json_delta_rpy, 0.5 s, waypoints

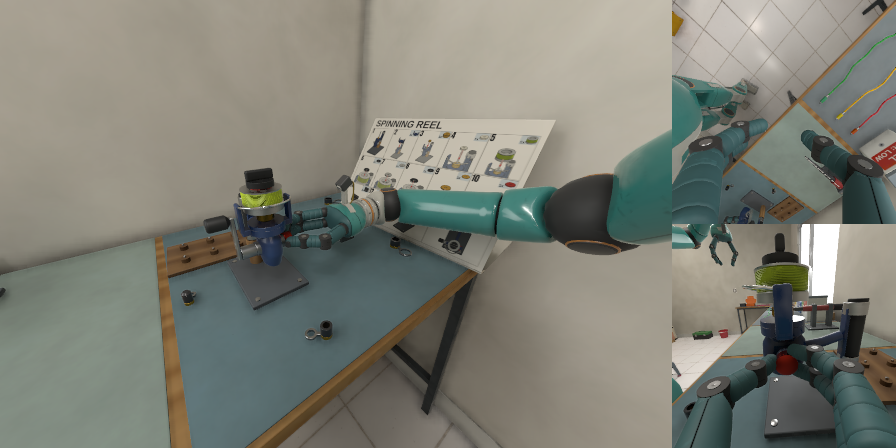R 454 -249 90, 19 98 -3, 98 -19 1, 11, tips 0 -14 143, 12 12 145, -12 15 145. L 290 336 336, 1 0 -100, 85 53 1, 47, tips 0 27 145, 12 -26 147, -12 -48 147. Base. Head -46 26. Camera 171 -69 272, 63 -65 -43, -72 -70 0

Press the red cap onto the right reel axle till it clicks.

{"right": {"position": {"x": 3.4, "y": 19.1, "z": 0.1}, "rotation": {"roll": 0.1, "pitch": 0.0, "yaw": 0.4}, "grip": 0.00, "thumb": {"thumb_x": 0.0, "thumb_y": 28.1, "thumb_z": -15.9}, "index": {"index_x": 0.0, "index_y": -21.5, "index_z": -10.4}, "middle": {"middle_x": 0.0, "middle_y": -23.3, "middle_z": -10.2}}, "left": {"position": {"x": 1.2, "y": 2.7, "z": -1.1}, "rotation": {"roll": -0.1, "pitch": 0.1, "yaw": 0.0}, "thumb": {"thumb_x": 0.0, "thumb_y": -0.5, "thumb_z": -0.7}, "index": {"index_x": 0.0, "index_y": 0.5, "index_z": 0.2}, "middle": {"middle_x": 0.0, "middle_y": 0.1, "middle_z": 0.1}}, "base": {"forward": -0.1, "left": 0.2, "turn_left": 0.0}}
